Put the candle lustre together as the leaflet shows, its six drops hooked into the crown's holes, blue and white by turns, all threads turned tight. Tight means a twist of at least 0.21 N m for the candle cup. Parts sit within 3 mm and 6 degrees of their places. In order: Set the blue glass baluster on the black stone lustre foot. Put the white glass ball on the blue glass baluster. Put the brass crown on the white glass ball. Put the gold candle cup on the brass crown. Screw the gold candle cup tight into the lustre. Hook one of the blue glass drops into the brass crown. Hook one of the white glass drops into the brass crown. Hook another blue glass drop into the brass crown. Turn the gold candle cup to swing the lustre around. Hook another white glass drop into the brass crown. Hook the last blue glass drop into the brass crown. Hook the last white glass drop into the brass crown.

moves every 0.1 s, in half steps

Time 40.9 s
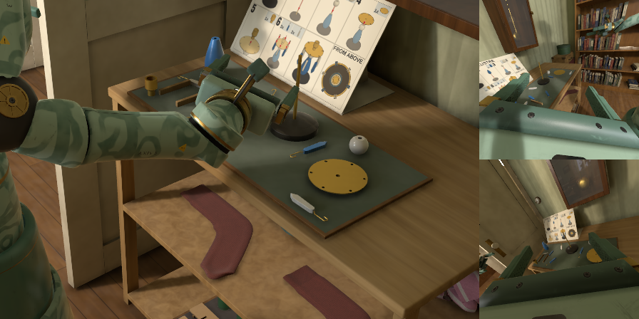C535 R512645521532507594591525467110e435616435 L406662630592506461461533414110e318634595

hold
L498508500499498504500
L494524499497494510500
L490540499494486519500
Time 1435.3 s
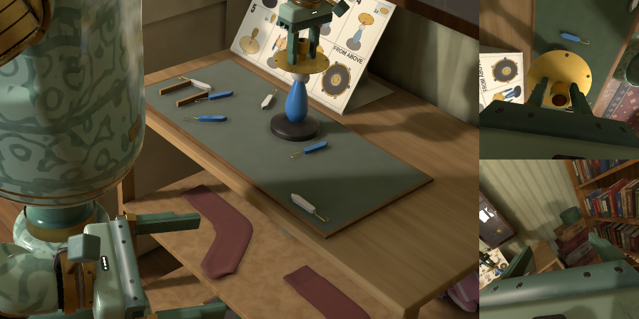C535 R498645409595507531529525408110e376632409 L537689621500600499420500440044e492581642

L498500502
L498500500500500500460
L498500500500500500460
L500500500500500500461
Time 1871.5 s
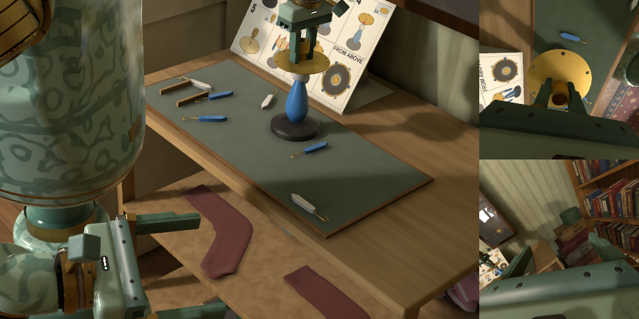C535 R498645409595507531529525408110e376632409 L537689621500600499420500440029e491582642

hold
L500502500500500500515
hold
hold
hold
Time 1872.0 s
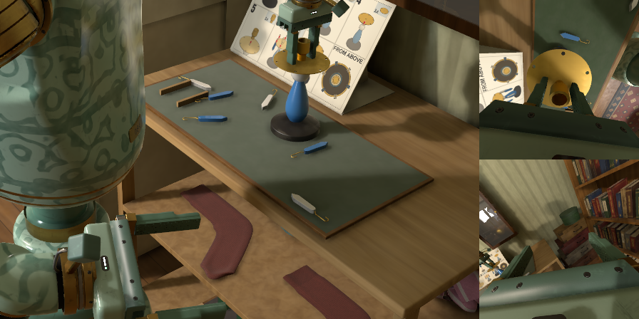C535 R498645409595507531529525408110e376632409 L537689621500600499420500440044e491582642

L500500500500500500460
L500500500500500500460
L500500500500500500471
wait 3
L500502500
hold
hold
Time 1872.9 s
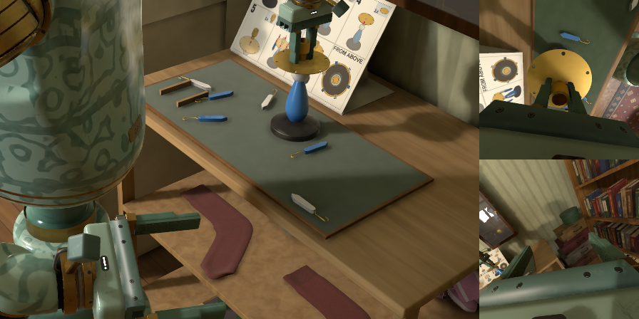C535 R498645409595507531529525408110e376632409 L537689621500600499420500440029e491582642

L500502500500500500515
hold
hold
hold
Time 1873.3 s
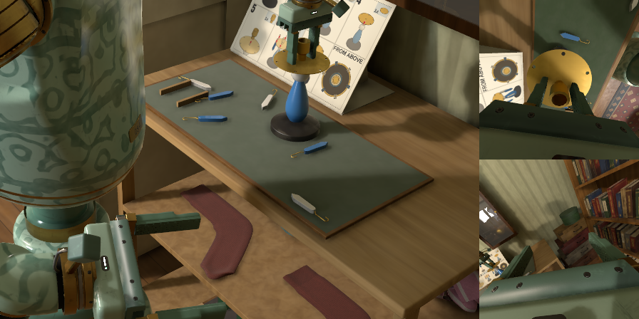C535 R498645409595507531529525408110e376632409 L537689621500600499420500440044e491582642

L500500502498500498460
L500500502498500498460
L498502500500500500461
hold
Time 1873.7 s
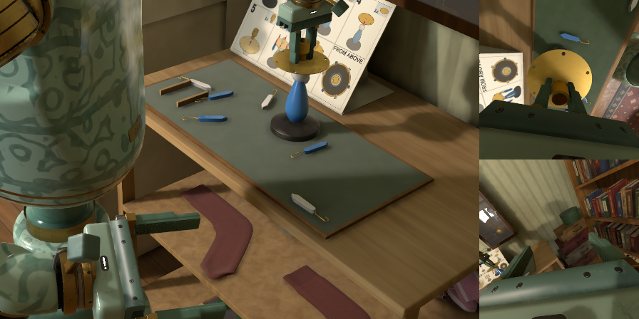C535 R498645409595507531529525408110e376632409 L537689621501600499420500440029e491582643

hold
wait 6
L500502500500500500515
hold
hold
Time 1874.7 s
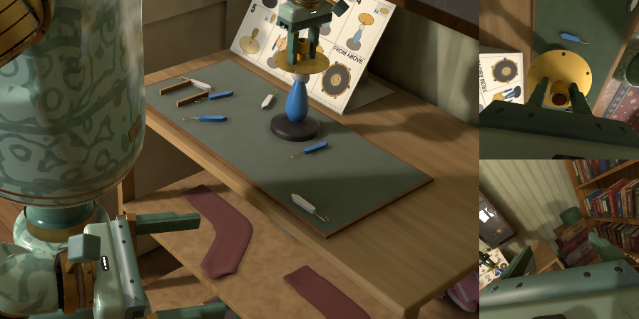C535 R498645409595507531529525408110e376632409 L537689621501600499420500440044e491582643

hold
L498500502500500500460
L498500502500500500460
L500500500500500500460
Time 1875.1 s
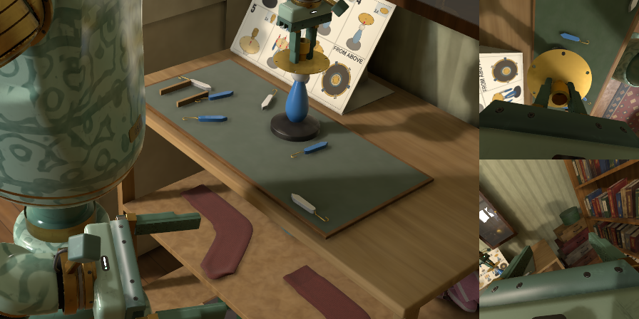C535 R498645409595507531529525408110e376633409 L537689621500600499420500440029e491582643

L500502500500500500490
L500502500500500500490
L500502500500500500490
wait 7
L500502500500500500515
hold
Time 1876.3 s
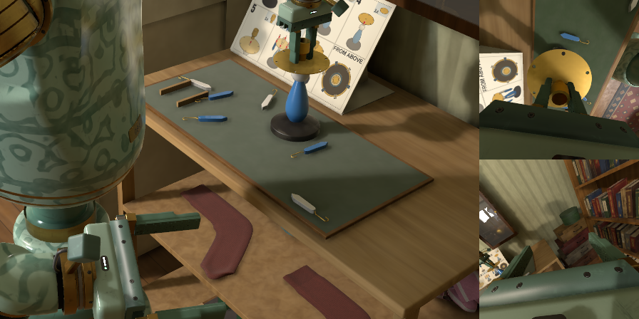C535 R498645409595507531529525408110e376632409 L537689621500600499420500440031e491582643

hold
hold
L500500500500500500460
L500500500500500500460
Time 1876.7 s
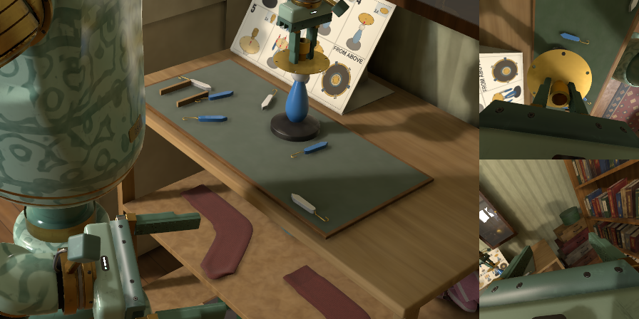C535 R498645409595507531529525408110e376632409 L537689621500600499420500440029e491582643

L500500500500500500468
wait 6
L500502500
hold
hold
L500502500500500500515
hold
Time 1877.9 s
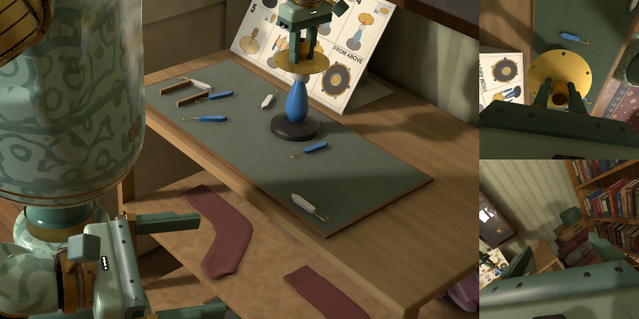C535 R498645409595507531529525408110e376632409 L537689621500600499420500440043e491582643

hold
hold
L500500500500500500460
L500500500500500500460
L500500500500500500471
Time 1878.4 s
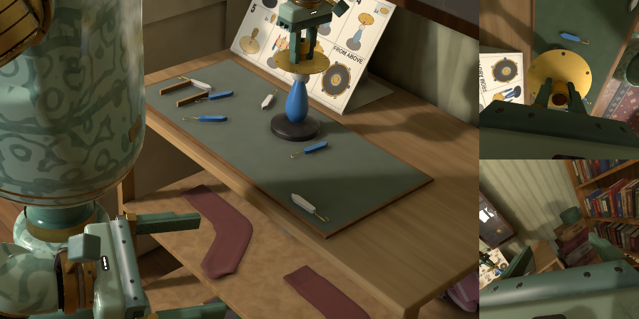C535 R498645409595507531529525408110e376633409 L537689621500600499420500440029e491582642

hold
hold
hold
L500502502
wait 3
L500502500500500500515
hold
hold
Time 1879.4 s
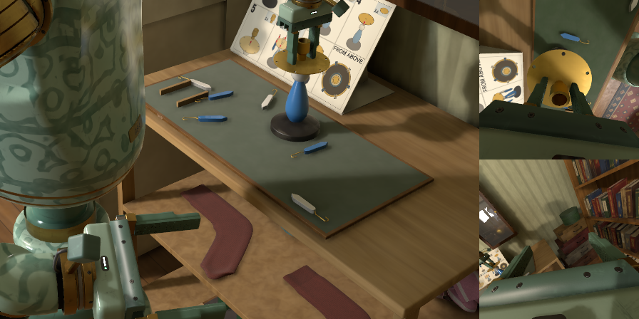C535 R498645409595507531529525408110e376632409 L537689621500600499420500440044e491582642

hold
L498500502500500500460
L498500502500500500460
L500502500500500500465
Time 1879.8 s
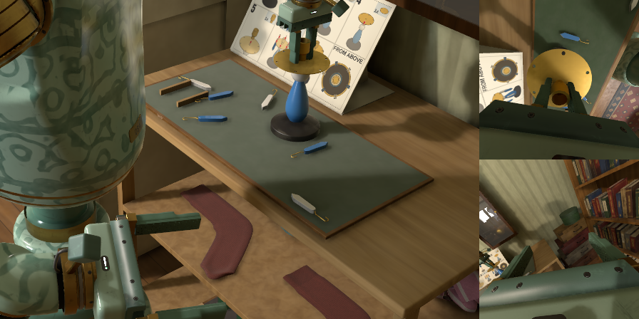C535 R498645409595507531529525408110e376633409 L537689621500600499420500440029e491582643

hold
hold
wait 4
L500502500500500500515
hold
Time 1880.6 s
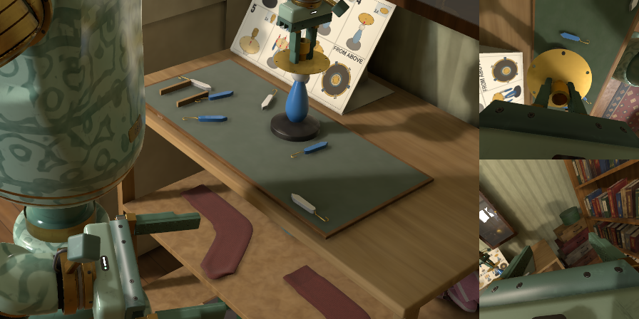C535 R498645409595507531529525408110e376632409 L537689621500600499420500440029e491582642

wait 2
L500500500500500500460
L500500500500500500460
L500500500500500500460
hold
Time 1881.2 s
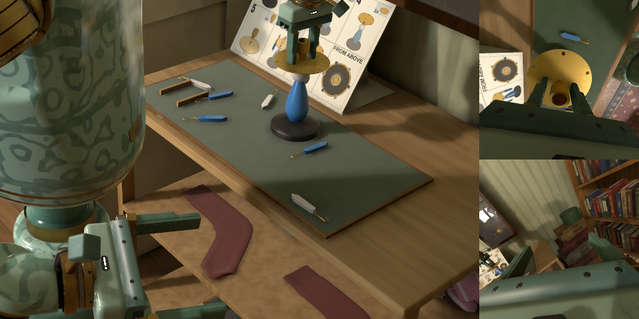C535 R498645409595507531529525408110e376632409 L537689621500600499420500440039e491582642

hold
L500500500500500498471
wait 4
L500502500
hold
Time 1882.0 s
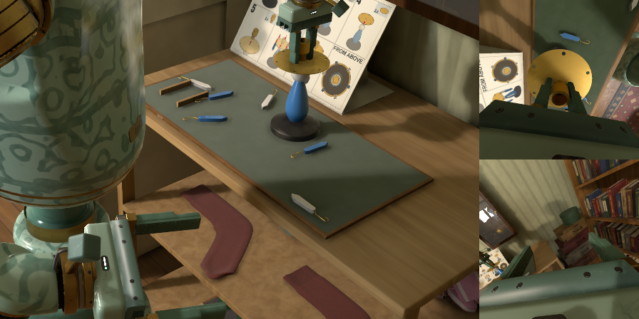C535 R498645409595507531529525408110e376632409 L537689621500600499420500440029e491582642

hold
L500502500500500500515
hold
hold
hold
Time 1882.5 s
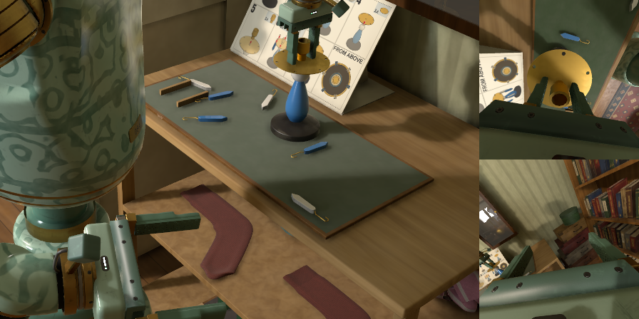C535 R498645409595507531529525408110e376632409 L537689621500600499420500440044e491582642

L498500500498500500460
L498500500498500500460
L500502500500500500468
hold
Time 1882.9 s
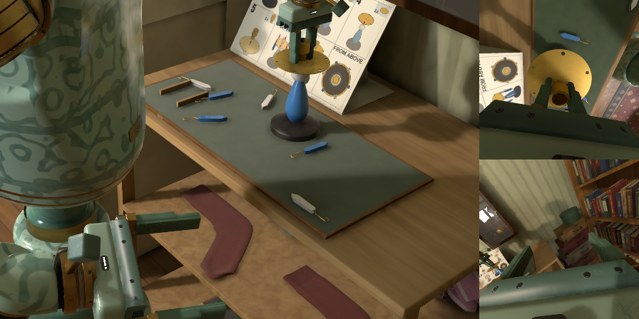C535 R498645409595507531529525408110e376632409 L537689621500600499420500440029e491582642

hold
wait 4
L500502500500500500515
hold
hold
